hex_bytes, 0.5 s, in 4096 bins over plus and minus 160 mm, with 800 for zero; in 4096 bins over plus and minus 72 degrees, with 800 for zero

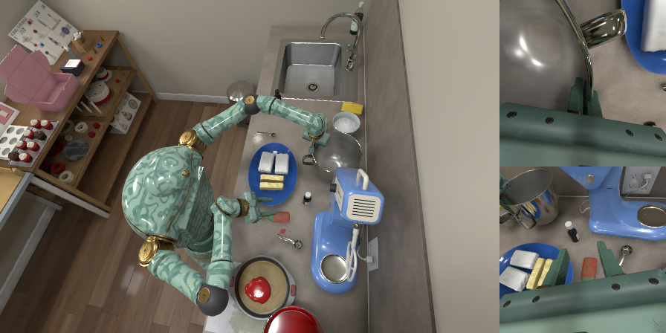R -31 993 336, 80 57 19, 23 0 -97, 46. L 189 1083 662, 10 99 11, -85 3 53, 3. Base. Camera 2130, -10 88 46, 99 12 0

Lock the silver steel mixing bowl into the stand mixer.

8008008008008008009567DE7F86EB800800800FFF800800800
